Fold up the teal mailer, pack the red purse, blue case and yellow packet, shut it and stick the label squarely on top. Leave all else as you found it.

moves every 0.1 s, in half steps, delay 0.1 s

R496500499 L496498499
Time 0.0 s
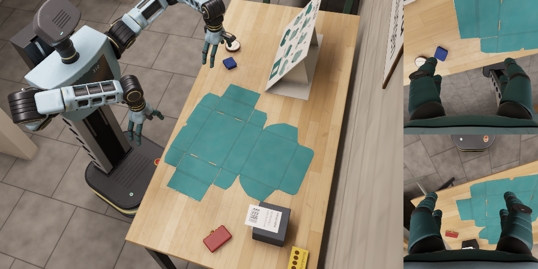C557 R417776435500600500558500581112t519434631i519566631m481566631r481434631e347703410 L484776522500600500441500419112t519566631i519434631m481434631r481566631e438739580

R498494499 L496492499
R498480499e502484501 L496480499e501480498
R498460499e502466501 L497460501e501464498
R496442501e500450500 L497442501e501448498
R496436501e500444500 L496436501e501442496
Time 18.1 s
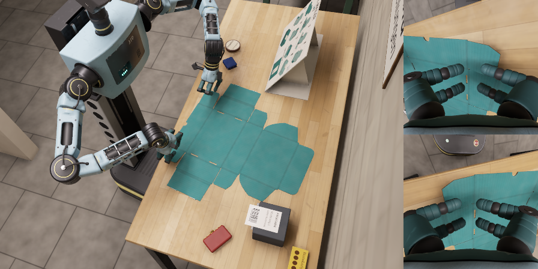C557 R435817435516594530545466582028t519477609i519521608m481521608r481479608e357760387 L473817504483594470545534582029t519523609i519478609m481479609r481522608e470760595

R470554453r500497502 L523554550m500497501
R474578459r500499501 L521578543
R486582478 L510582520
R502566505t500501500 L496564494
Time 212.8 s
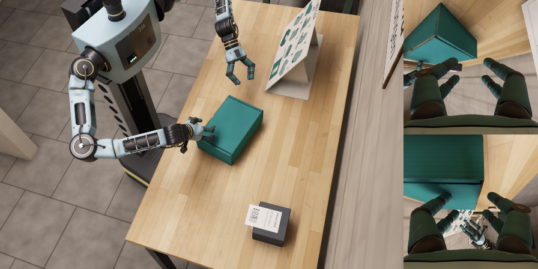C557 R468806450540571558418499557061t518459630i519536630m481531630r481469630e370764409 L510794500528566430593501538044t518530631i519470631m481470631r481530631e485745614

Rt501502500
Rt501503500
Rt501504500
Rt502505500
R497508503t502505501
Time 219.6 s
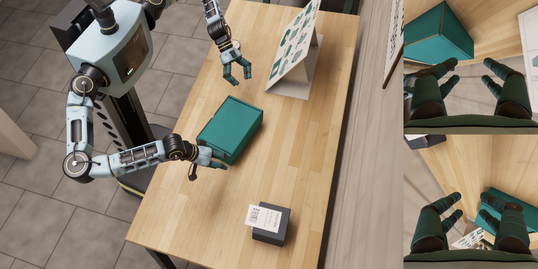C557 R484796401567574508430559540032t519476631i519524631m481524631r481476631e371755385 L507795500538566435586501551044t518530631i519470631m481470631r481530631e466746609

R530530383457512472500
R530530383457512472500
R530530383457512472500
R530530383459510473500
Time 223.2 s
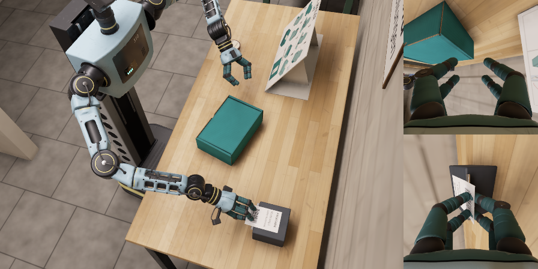C557 R507812362583550473453587515000t519493630i519506630m481506630r481493630e389765392 L507795500538566435586501551044t518530631i519470631m481470631r481530631e466746609

hold
R500488500
R503472499
R507456498
R512446496
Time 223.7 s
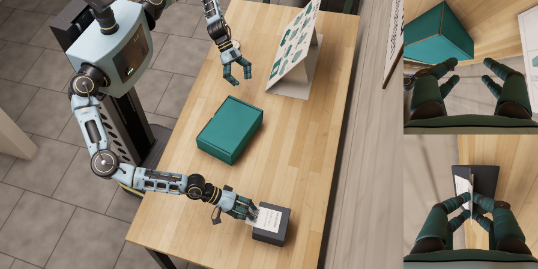C557 R508808362582550473452587515000t519494630i519505629m481505629r481493630e389764392 L507795500538566435586501551044t518530631i519470631m481470631r481530631e466746609

R519434494
R523428493
R525420494i500486493m500487494
R521410495
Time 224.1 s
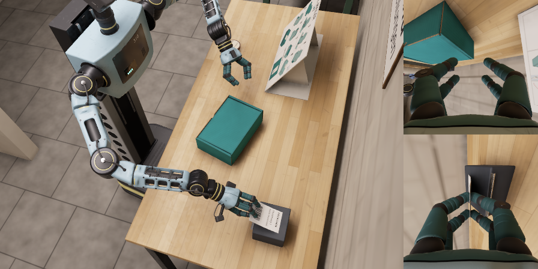C557 R511798361582550473452587515000t519494630i519505629m481505629r481493630e391759391 L507795500538566435586501551044t518530631i519470631m481470631r481530631e466746609

R517400495
R510400497
R504424499
hold
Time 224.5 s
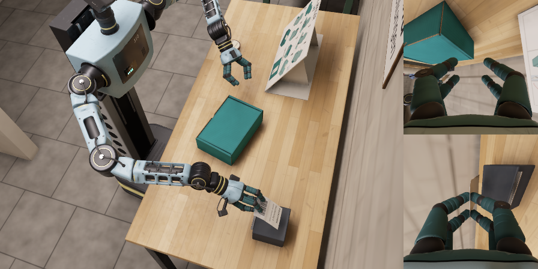C557 R514783360582550473452587515000t519494630i519505629m481505629r481493630e393753390 L507795500538566435586501551044t518530631i519470631m481470631r481530631e466746609

hold
hold
hold
R487502544500504500500 L505498493511512499500t500499500i500501500m500501500r500499500
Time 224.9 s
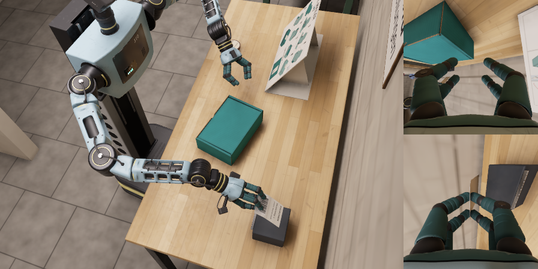C557 R514782360582550473452587515000t519494630i519505629m481505629r481493630e393752390 L507795500538566435586501551044t518530631i519470631m481470631r481530631e466746609

R476506589500506500500 L512498485520524498500t500495499i500507499m500507499r500493499
R468508624501510498500 L519496477528534499500t500497500i500504500m500503500r500497500
R465508638499512497500 L520494473530538498500t500494499i500509499m500508499r500492499
R464508642499512497500 L520494473532538498500t500498501i500502501m500501501r500499501
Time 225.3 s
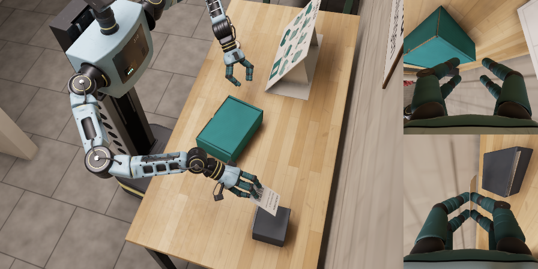C557 R509783379581550469453587518000t519494630i519505629m481505629r481493630e388755389 L510795497527575440594494535033t518525630i519476630m481476630r481524630e471747604

R462508641499512497500 L520494473532538498500t500494499i500509498m500509498r500491498
R462508641501510498500r500518490 L520494473532538498500t500499501i500500501m500501501r500499501
R462510641501510498500 L520494473532538498500t500494499i500509498m500509498r500491498
R463510644501512498500 L520496473532538498500t500499501i500499501m500500501r500501501
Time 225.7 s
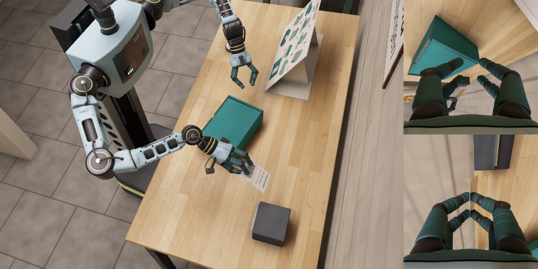C557 R504784398580549464455587520000t519494630i519505629m481505629r481493630e389759390 L513794493517584448598489515026t518522631i519480630m481480630r481520630e478748594

R463512644501512498500 L520496473532538498500t500495498i500508498m500507498r500493498
R463510644499512497500 L518496472532538498500t500501500i500498501m500498501r500502501
R463510644498512499500 L518494472532538498500t500495498i500508498m500507498r500493498
R461510643498512499500 L518494472532538498500t500499501i500499501m500499501r500501501
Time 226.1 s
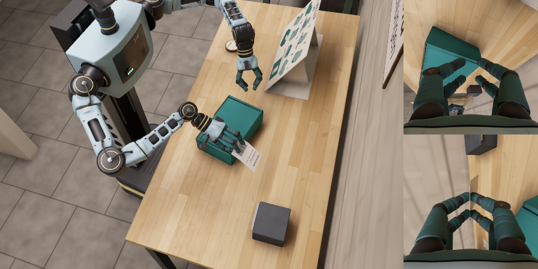C557 R498786421578548459458588522000t519494630i519505629m481505629r481493630e396765396 L516794489508592461599488492019t518519630i519483630m481483630r481517630e485748582

R461510643500512500500 L518496472532538498500t500497500i500506499m500506499r500494499
R461510643501512498500 L518496472530538498500t500499502i500499502m500500502r500500502
R463510644501510498500 L518496472530538498500t500498499i500505499m500504499r500496499
R461510643501510498500 L519496470530538498500t500491497i500514495m500513495r500487495
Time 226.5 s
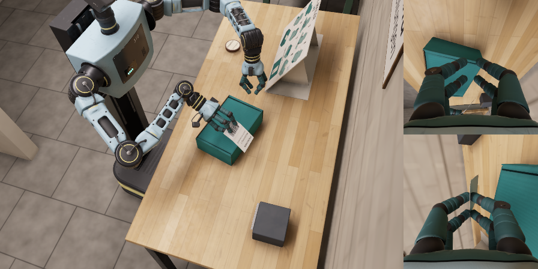C557 R493788444575547454460588525000t519494630i519505629m481505629r481493630e408771407 L520794485501597477595491469014t518516631i519486630m481486630r481514630e489746568

R464508636500510500500 L518496472533536497500t500499500i500501500m500500501r500499500
R473506596500508500500 L519496470533536497500t500496499i500505498m500506498r500494498
R484502554 L516496472531536496500t500501502i500494503m500496503r500505503
L509496480522526497500t500497499i500505498m500505498r500495499
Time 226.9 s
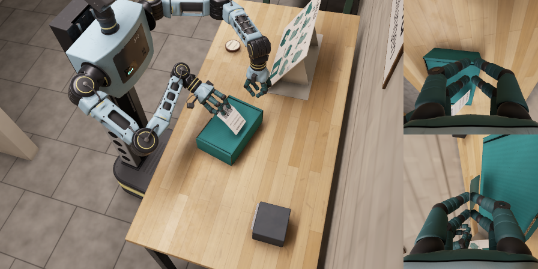C557 R488789461573547450461588527000t519494630i519505629m481505629r481493630e416775420 L523794480499600497585499447004t518512630i519491629m481491629r481509629e490743553

L505496487t500501502i500496503m500496503r500504503
L499498496t500495498i500508497m500507497r500493497
Lt500503501i500496502m500496502r500503502
Lt500501501i500496502r500504502
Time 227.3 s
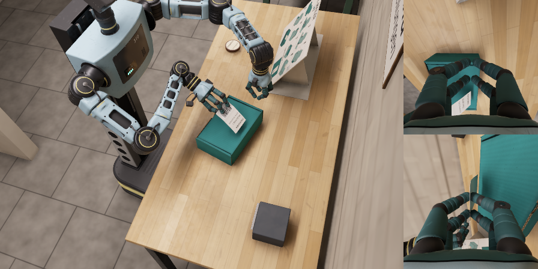C557 R488789462573547450461588527000t519494630i519505629m481505629r481493630e416775421 L524793479500600500582500443000t518509629i519494629m481493629r481507629e489742548

L497498501500500500500r500505502
hold
R500512500 L491502490
R504534501502500505500 L475510474i500499500e497496484
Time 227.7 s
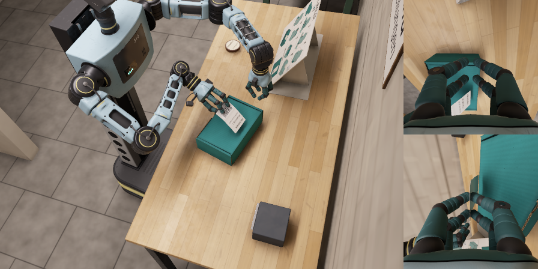C557 R488790462573547450461588527000t519494630i519505629m481505629r481493630e416775421 L524793479500600500582500443007t518512631i519489631m481489631r481512631e489742548

R502548505505500510500e496510505 L463516460e495502471
R497550508510500514500 L456520451
R489544509511500517500 L453520448
R484544509513500517500 L451522447
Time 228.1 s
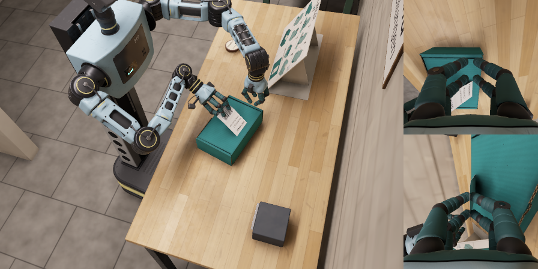C557 R488799463569555452455584531000t519494630i519505629m481505629r481493630e415777422 L517797471500600500582500443008t518512631i519488631m481488631r481512631e488743543

R484542509512500519500i500487493m500488494r500519489 L451520445
R487542508516500522500 L450520442
R489534507516500522500 L449518438
L451518434
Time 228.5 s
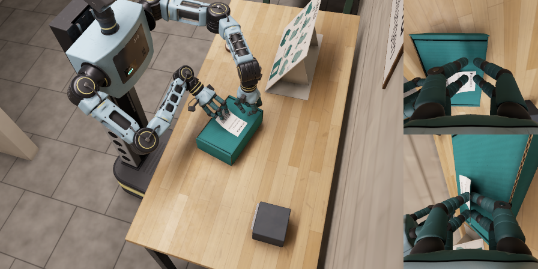C557 R486805464563565457446576537000t519494630i519505629m481505629r481494630e414780422 L510800463500600500582500443008t518512631i519488631m481488631r481512631e486745536

L452520437
R497502501 L456524444
L464530458
L474538476
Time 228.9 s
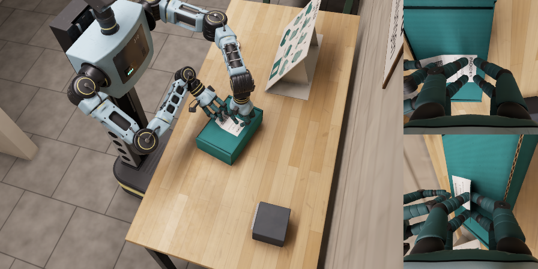C557 R486806464560568458444573539000t519494630i519505629m481505629r481494630e414780423 L503805453500600501582500443008t518512631i519488631m481488631r481512631e483747527

L486540491
L494536500e496512494
L495528502
hold
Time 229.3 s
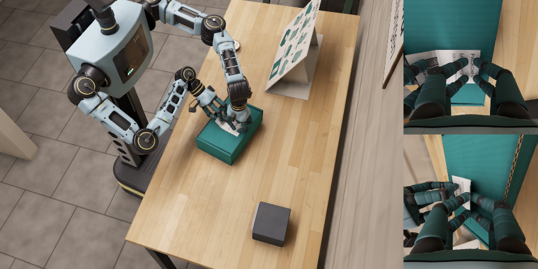C557 R486806464560568458444573538000t519494630i519505629m481505629r481494630e414780423 L502808452500600500582500443008t518512631i519488631m481489631r481512631e482748526

hold
L497518501
Lm500499501
Lr500500501
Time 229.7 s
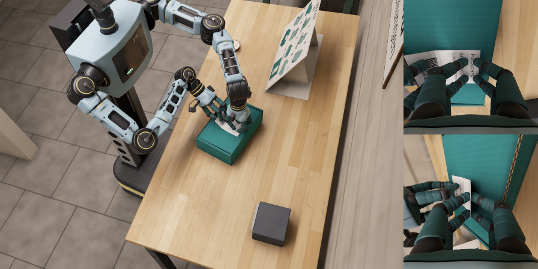C557 R486806464560568458444573538000t519494630i519505629m481505630r481494630e414780423 L502809452501600500582499443008t518512631i519488631m481488631r481512630e482748526

Rt500509496i500490496m500491496r500515492 Lm500499501
Rt500503499i500497499m500497499r500505498 Lt500501501
Rt500499500i500501500m500501500r500499500
Rt500497500i500503500m500503500r500497500
